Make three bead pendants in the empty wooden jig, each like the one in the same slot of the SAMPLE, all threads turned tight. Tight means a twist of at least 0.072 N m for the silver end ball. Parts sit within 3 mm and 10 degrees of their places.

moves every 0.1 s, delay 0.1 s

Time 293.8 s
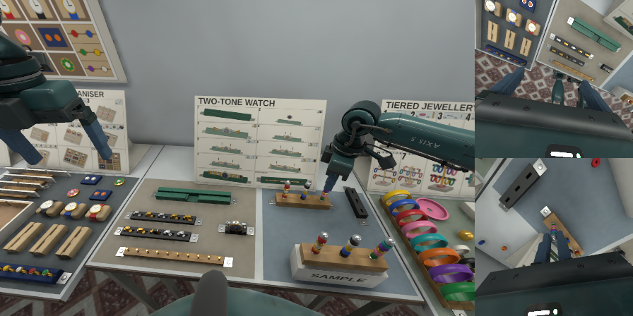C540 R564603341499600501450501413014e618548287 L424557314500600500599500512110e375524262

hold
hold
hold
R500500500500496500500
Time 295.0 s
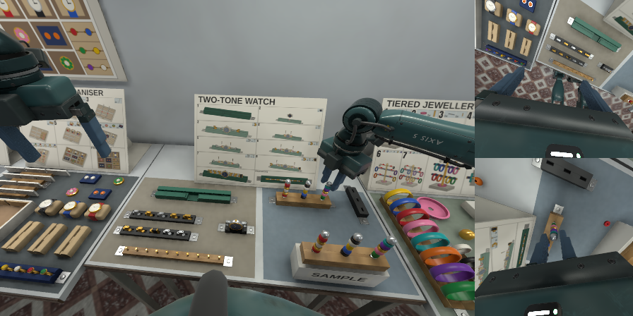C540 R564602341499600501563501423024e618547287 L424555314500600500599500512110e375523262

R500500500500448500500
R500500500500448500500e500498500
R500500500500448500500
R500500500501447500500
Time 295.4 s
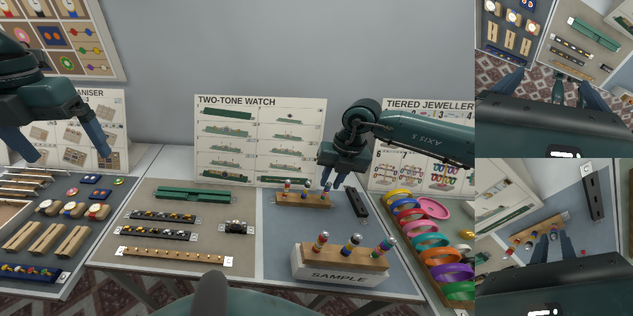C540 R564601341499600501599501490024e618546287 L424555314500600500599500512110e375523262

R500501500500447500500
R500500500500448500500
R500500500500448500500e500497500
R500500500500448500500
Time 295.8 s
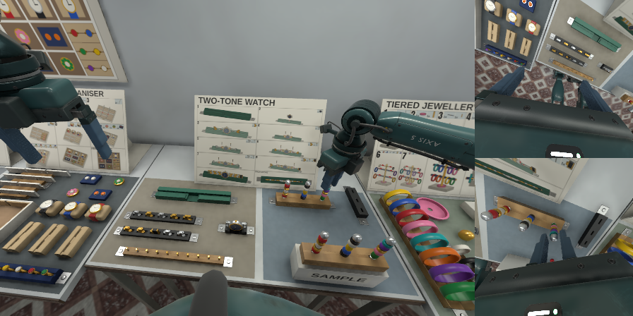C540 R564602341499600501577500564024e618547287 L424556314500600500599500512110e375523262

R500500500500448500500
R500500500500448500500
R500499500500448500500
R500500500500448500500
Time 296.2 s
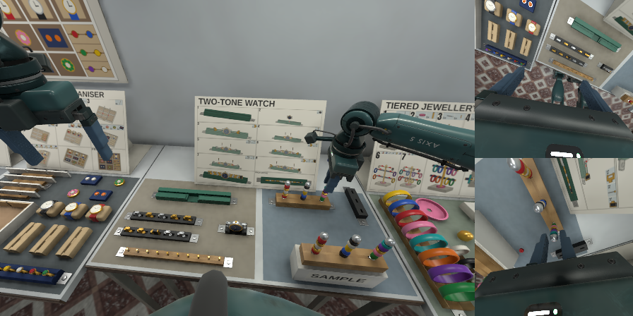C540 R566599341500600501510499599024e620543287 L426553316500600500599500511110e376519264

R500500500500448500500
R500500500500447500500e500495501
R500500500500447500500
R500499500500448500500
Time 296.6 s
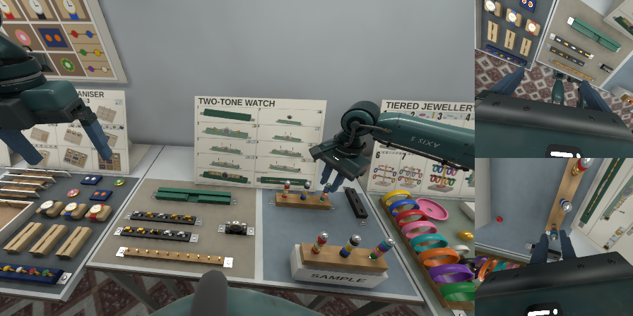C540 R566599341500600501436499577024e620542287 L426553316500600500599500511110e377520264

R500500500500448500500
R500501500500448500500
R500500500500448500500
R500500500500448499500
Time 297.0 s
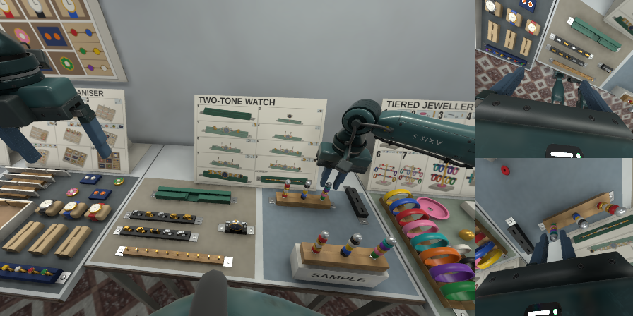C540 R564602341499600501400499509024e618546287 L424556314500600500599500512110e375523262

R500500500500448499500
R500500500500451500500
R500500500500469500500e500497500
hold
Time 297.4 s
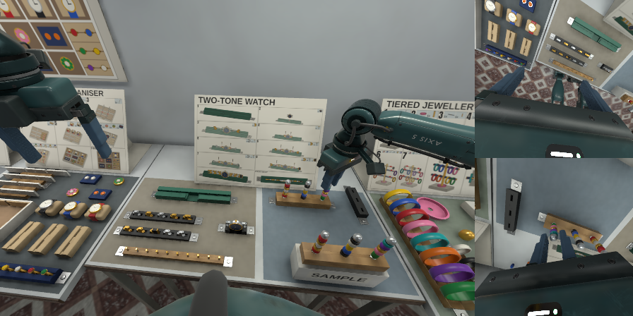C540 R564602341500600502420501440024e618546287 L424556314500600500599500512110e375523262

hold
R500500500500500500477
hold
hold
